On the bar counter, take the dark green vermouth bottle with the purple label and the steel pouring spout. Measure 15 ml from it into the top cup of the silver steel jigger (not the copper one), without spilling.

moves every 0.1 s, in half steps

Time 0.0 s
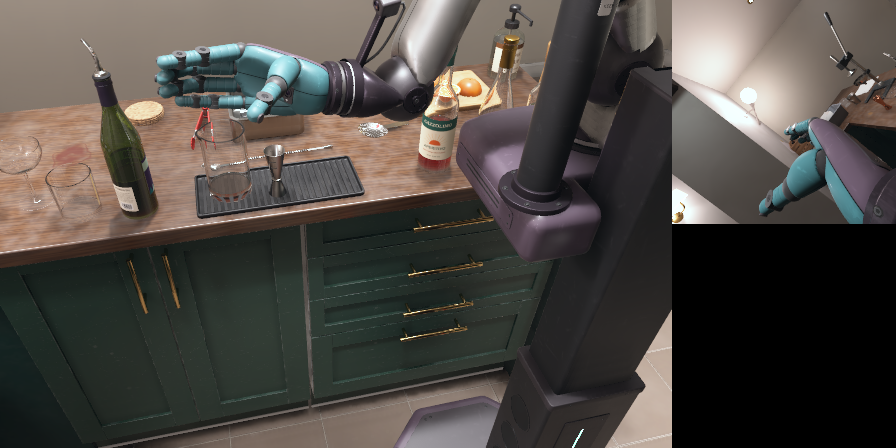C541 R469566373446487417418486556096t515488623i521606624m504606625r487607622l472604602e556503421

R502498500
R504502500
R504512500e498514500
R504526500e498528500
R502544500e496546500
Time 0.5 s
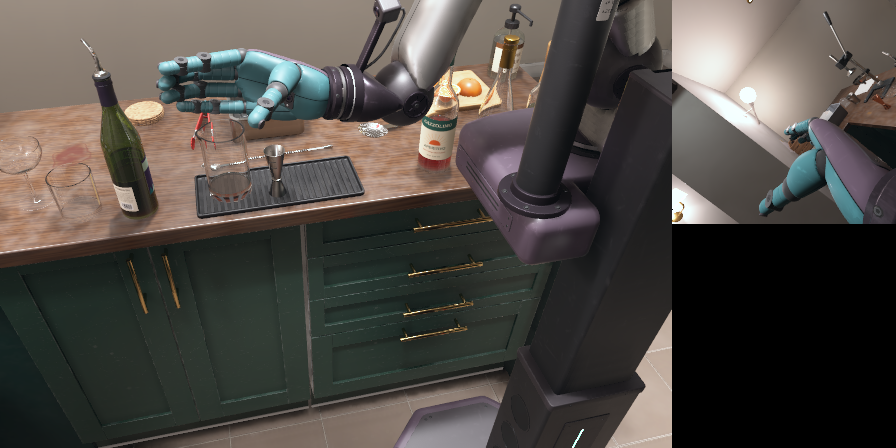C541 R469568373446488417418486556096t515488623i521606624m504606625r487607622l472604602e556504421

R502558502e492558500
R502568502e486566498
R502568502e488566498
R504564500e492564500
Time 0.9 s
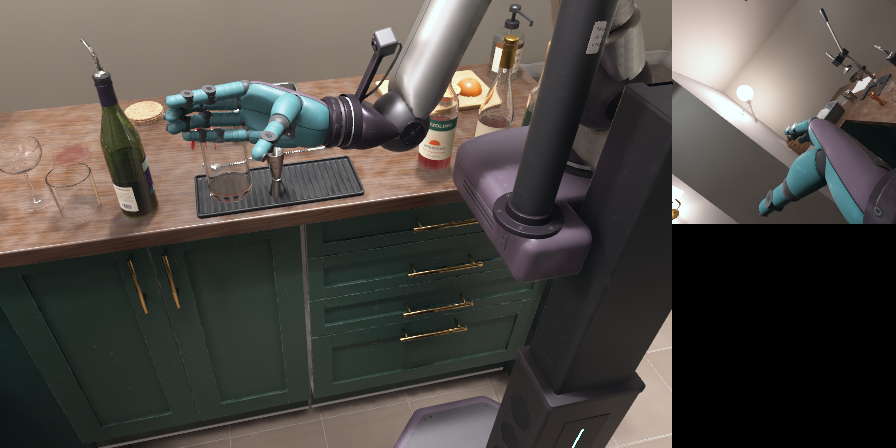C541 R469578373446487417418486556096t515488623i521606624m504606625r487607622l472604602e555513421

R504560500e496562500
R504558500e498560500
R502556502e500558500
R502556500e500558500
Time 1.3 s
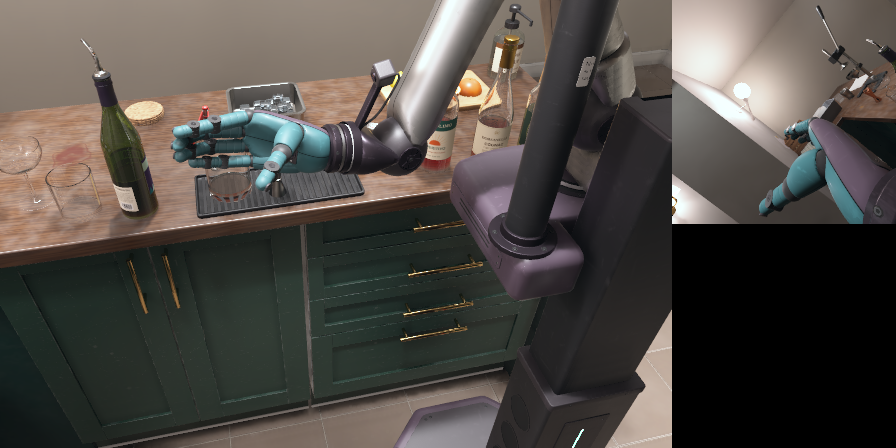C541 R469587373446488417418486556096t515488623i521606624m504606625r487607622l472604602e555522421

R502556500e500560500
R502558500e498560500
R502556500e500560500
R502558502e500560500
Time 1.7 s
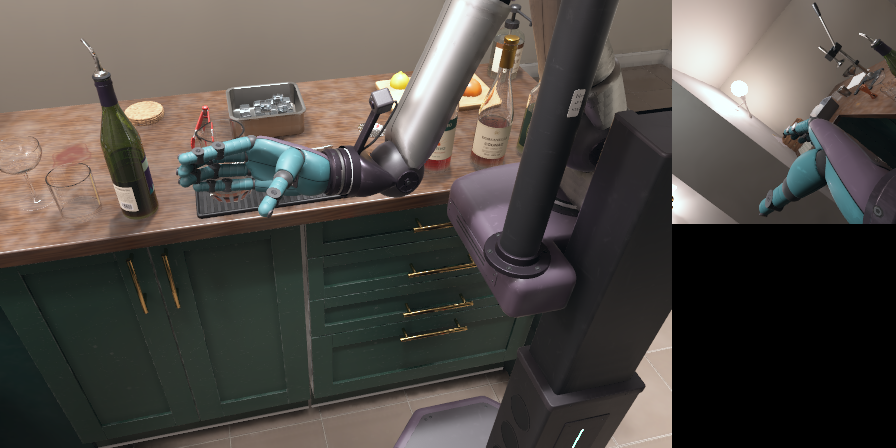C541 R469596373446488417418486556096t515488623i521606624m504606625r487607622l472604602e555531421

R504558502e500560500
R504556502e502558500
R504546500e510554500
R502534500e512542500
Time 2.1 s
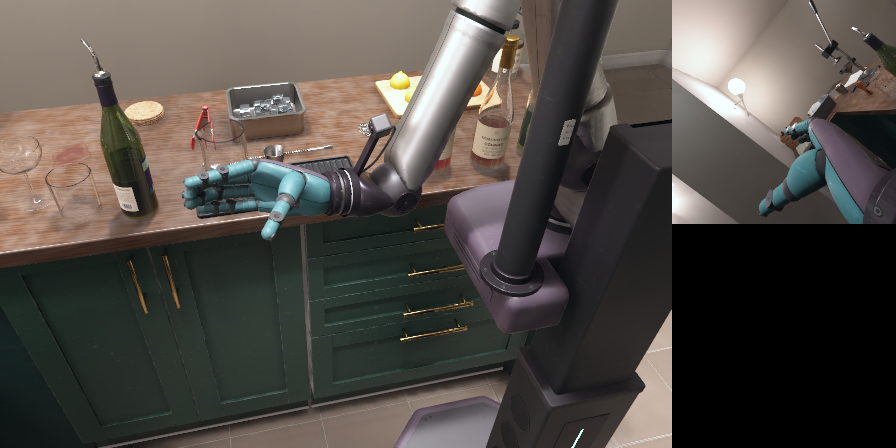C541 R469603373446488417418486556096t515488623i521606624m504606625r487607622l472604602e555540421

hold
hold
hold
hold
R496502514
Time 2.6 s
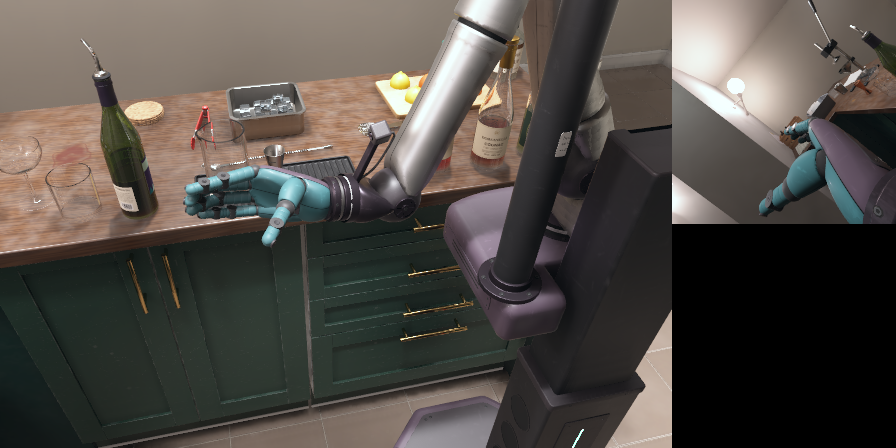C541 R469605373446488417418486556096t515488623i521606624m504606625r487607622l472604602e557543421

R489504530500502500500
R475508557500506498500
R462512583500512496500
R450516607500520494500
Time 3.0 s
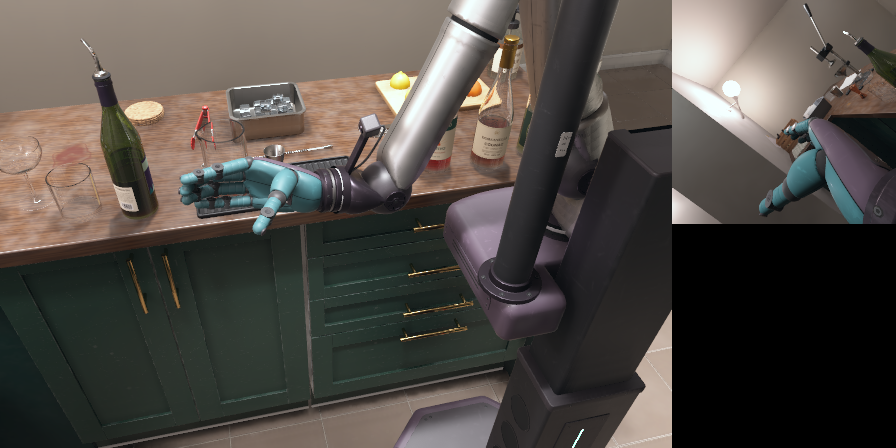C541 R466606380444488418419487557096t515488623i521606624m504606625r487607622l472604602e555543423

R441518625500528490500
R437518633500536488500
R437516635500544486500e494504510
R439514631500548484500e494502504
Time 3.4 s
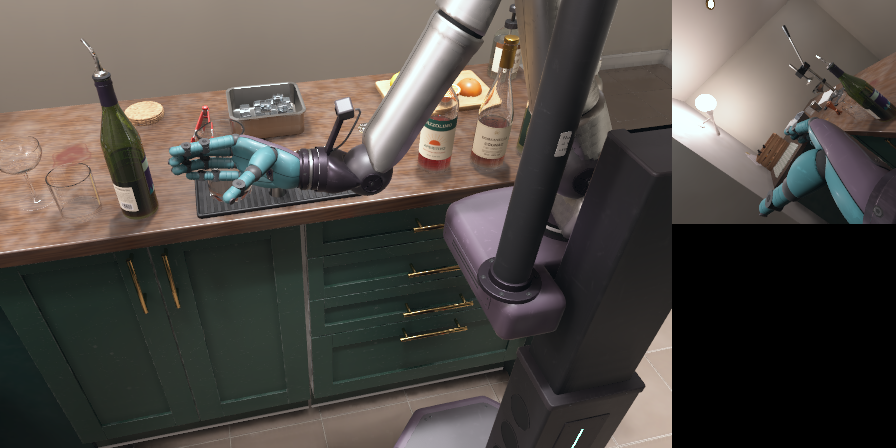C541 R454610402428492431431491572096t515488623i521606624m504606625r487607622l472604602e554544427

R441514627498552482500e494504498
R443514621498552482500e490504498
R446514615498552482500e488508496
R446514609500552482500e484510492
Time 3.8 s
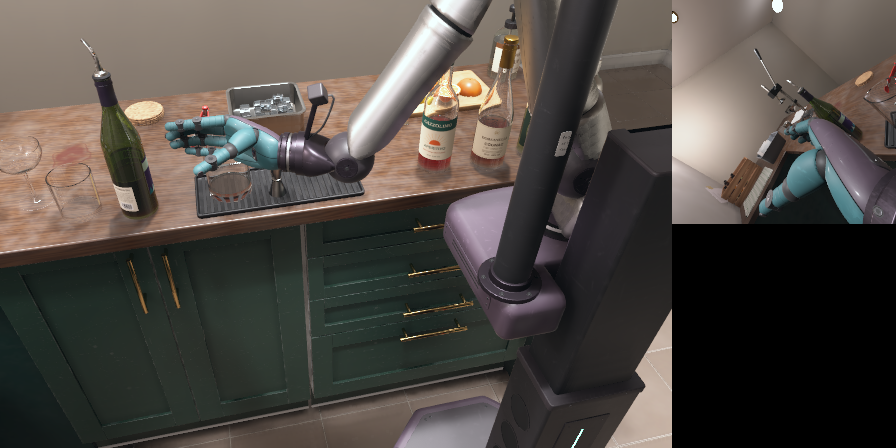C541 R445612421412499452452497588096t515488623i521606624m504606625r487607622l472604602e553544426

R446512605500552482500e478512490
R448512601500552482500
R448512599500552482500
R448512597498552482500
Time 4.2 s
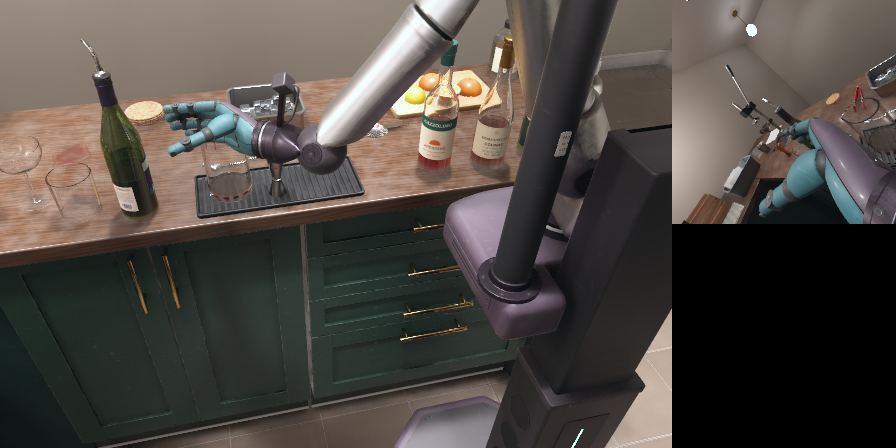C541 R436615438403508477477500597096t515488623i521606624m504606625r487607622l472604602e550546425

R448514597498554482500
R446514595500554482500
R446516593500552482500
R444516595500552482500
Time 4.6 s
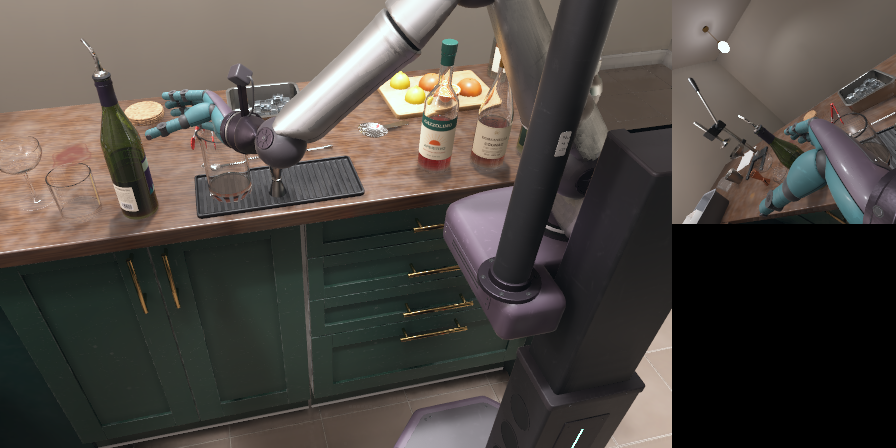C541 R427617453402517504504501600096t515488623i521606624m504606625r487607622l472604602e543551424

R444518593498550484500
R444522589498544484500
R448526579498536486500
R459524559500524490500
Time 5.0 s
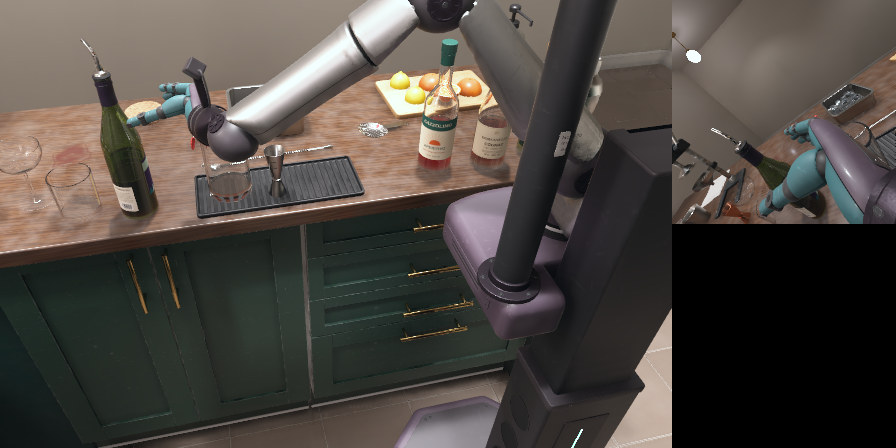C541 R418621467407525526527500596096t515488623i521606624m504606625r487607622l472604602e533559425

R471520539500514496500e460542503
R484512522
hold
hold
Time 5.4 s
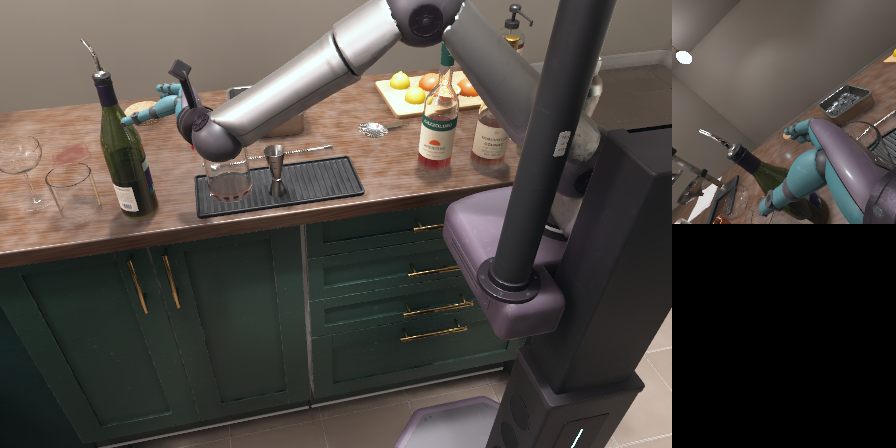C541 R415623472408526530531500595096t515488623i521606624m504606625r487607622l472604602e528564425

R502500500
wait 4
R506496498
hold
hold
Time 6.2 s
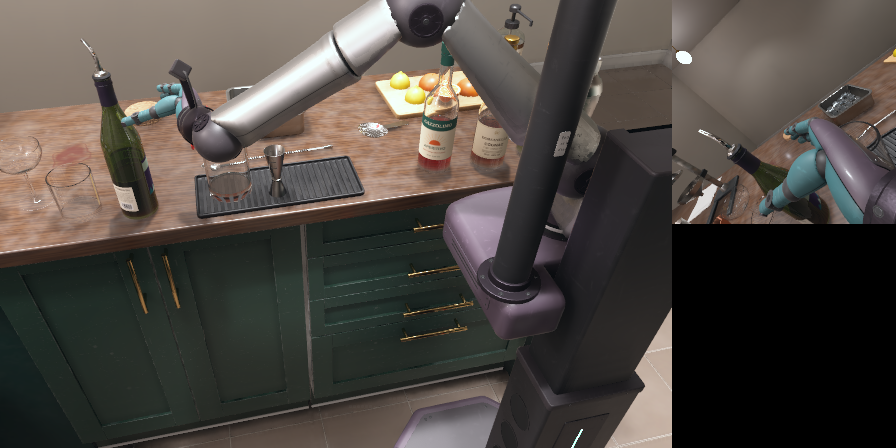C541 R416623472408526530531500595096t515488623i521606624m504606625r487607622l472604602e528564425

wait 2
R492504502
R480514508
R460532513
R444554517
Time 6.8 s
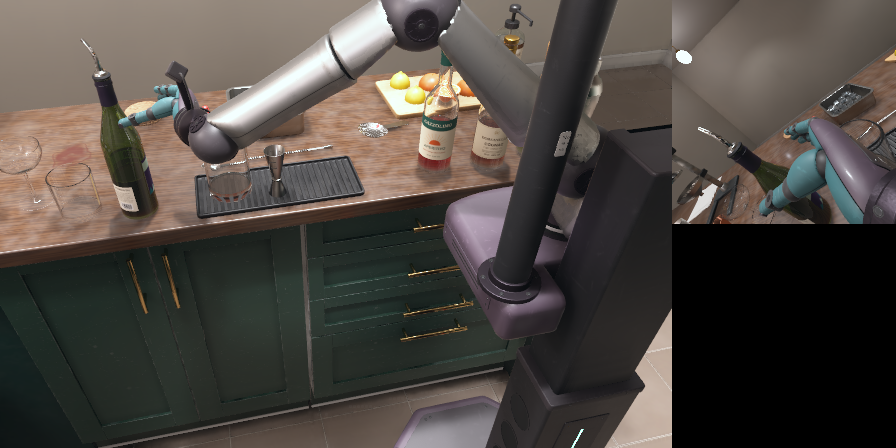C541 R414624472408526530531500595096t515488623i521606624m504606625r487607622l472604602e526566426

R438576517
R438592517
R444602515
R452606513
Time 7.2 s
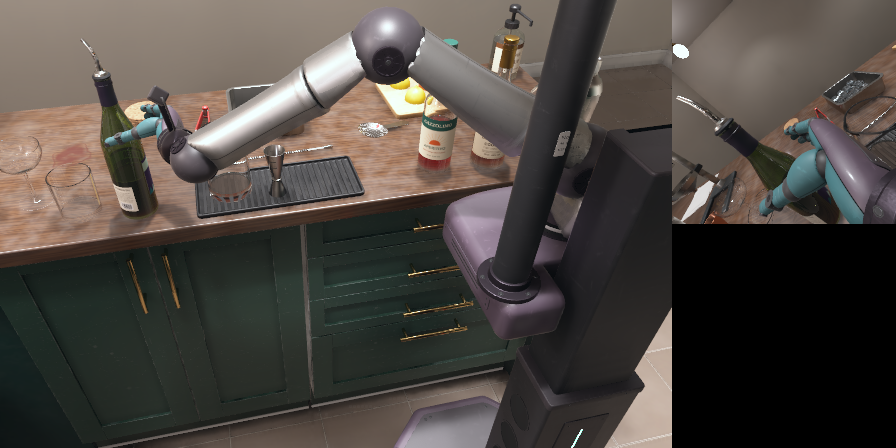C541 R403637475408526530531500595096t515488623i521606624m504606625r487607622l472604602e517580428

R458600513
R464590511
R468572511
R472556511
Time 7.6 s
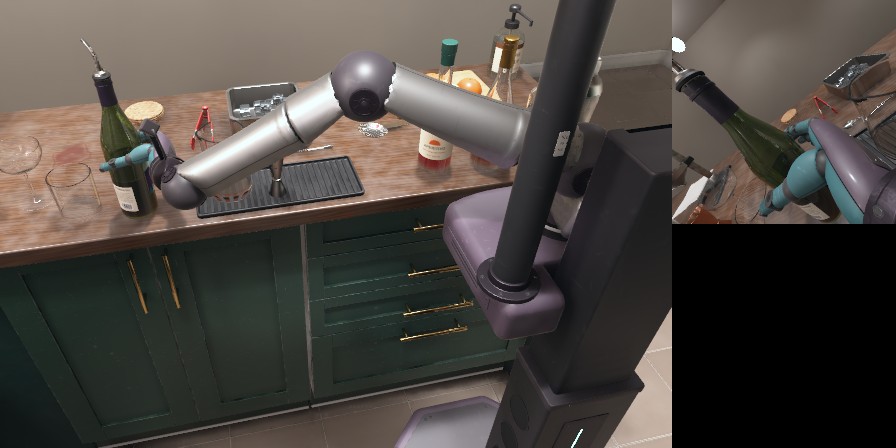C541 R396652477408526530531500595096t515488623i521606624m504606625r487607622l472604602e511595429

R476538509
R482522508
hold
R496504500
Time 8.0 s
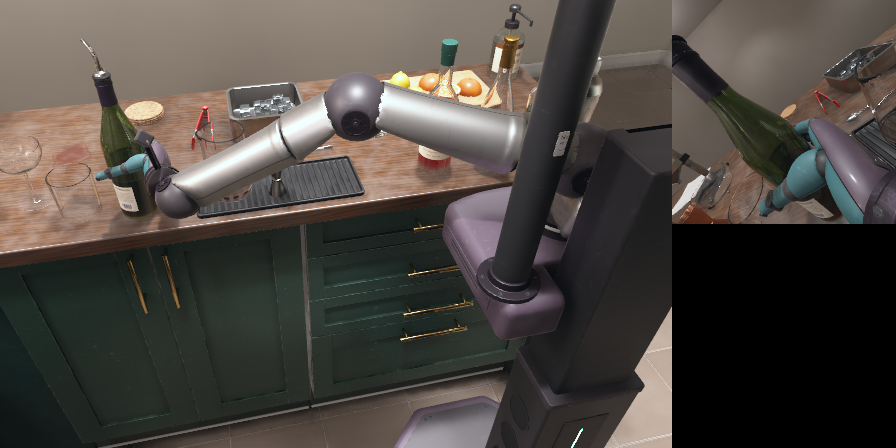C541 R393657479408526530531500595096t515488623i521606624m504606625r487607622l472604602e508602430

R500500498
Rt500505501i500495501m500495500r500495500l500497502
hold
Ri500493501m500495500r500495500l500497502
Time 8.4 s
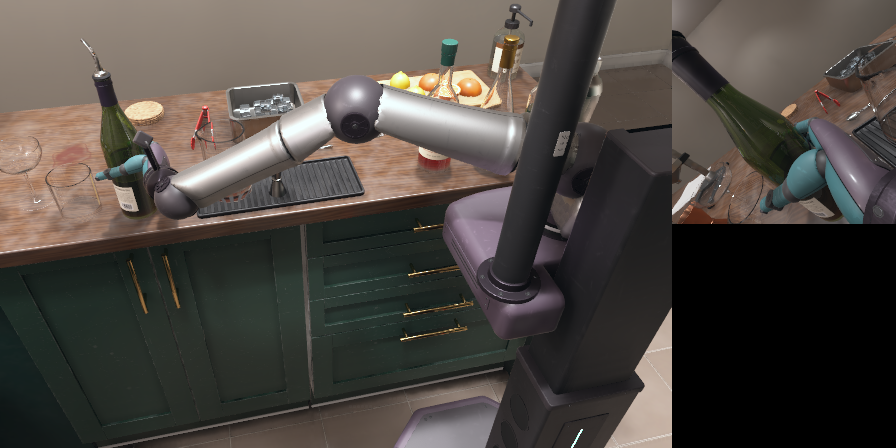C541 R392657479408526530531500595095t515492624i521601625m504603625r488603622l472602604e508603431

Rt500506500i500494500m500495500r500495500l500496502
Rt500506500i500495500m500495500r500495500
Rt500506500i500496500m500495500r500495500l500497501
Rt500506500i500495500m500495500r500495500l500499501
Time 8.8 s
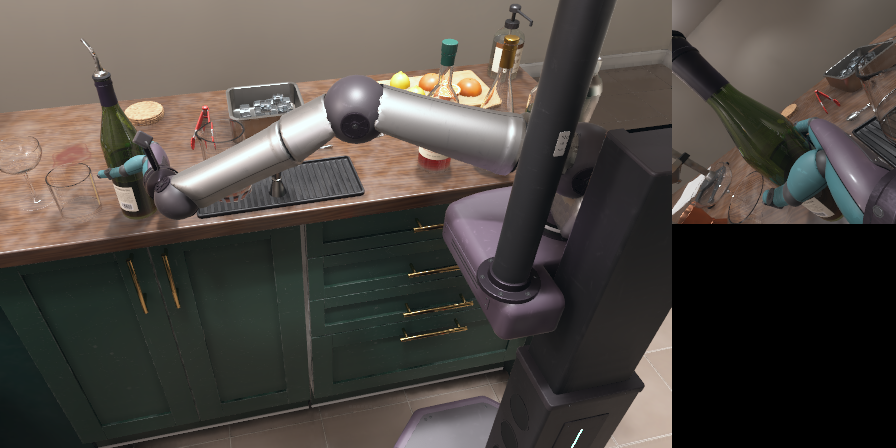C541 R392657478408526530531500595081t515499624i521594625m504596625r488596622l472598606e508603431

Rt500506500i500495500m500495500r500495500
Rt500506500i500496500m500495500r500495500l501492503
Rt500506500i500495500m500495500r500495500l500499500
Rt500506500i500495500m500495500r500495500l500499501
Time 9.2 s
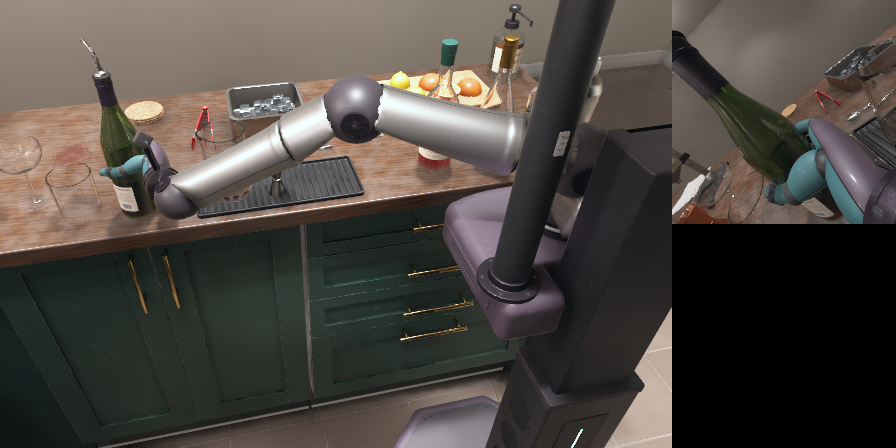C541 R392657478408526530531500595068t515506624i521588625m504590625r488590622l472594607e508603431

Rt500505500i500495500m500495500r500495500l500491502
Rt499500500i500495500m500495500r500495500l500488502
Rt500499500i500495500m500495500r500495500
Ri500495500m500495500r499500500l500500501
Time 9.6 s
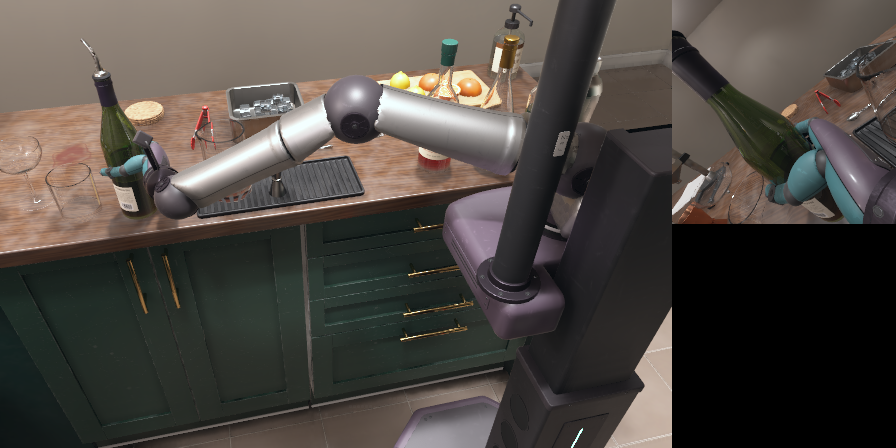C541 R392657479408526530531500595062t515506624i521582625m504584625r488585622l472585609e508603431

Ri500495500m500495500r500501500l500501501
Ri500499500m500495500r500502500
Rm500495500l501500500
Ri500501500m500495500
Rt500514500i500493499m500498499r500499500
